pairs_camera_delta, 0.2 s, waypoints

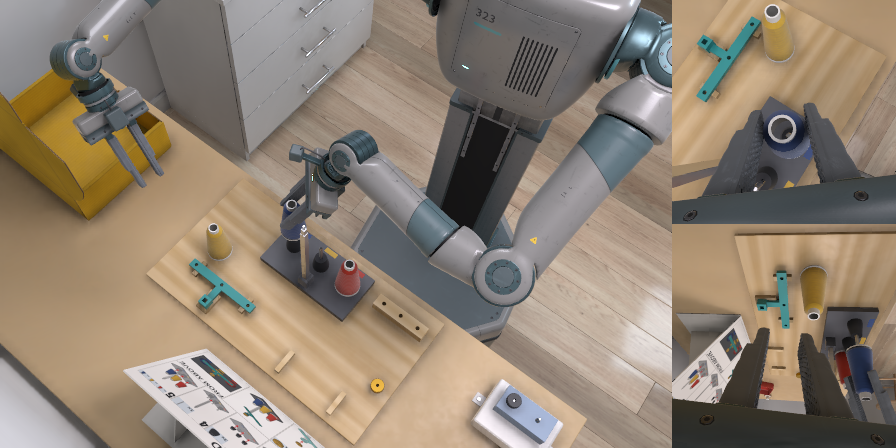R -376 -98 1330, 36 76 54, 75 -58 32, 30. L -101 -22 1388, -52 41 75, -3 -89 46, 41. Camera 1403, 2 -46 -89

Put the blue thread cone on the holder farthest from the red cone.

L: position x=-1 y=+19 z=+38 rotation rx=+0.0 ry=-0.4 rz=+0.2 grip=-6
